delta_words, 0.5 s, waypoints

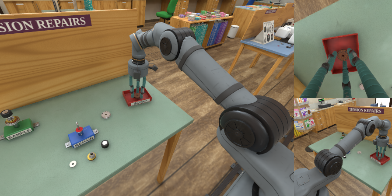R -19 511 630, 0 100 0, 85 0 -53, 42. Base. Camera 1400, 5 65 76, 100 -7 0

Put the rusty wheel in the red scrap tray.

R down 9 tipaway 0 close 8
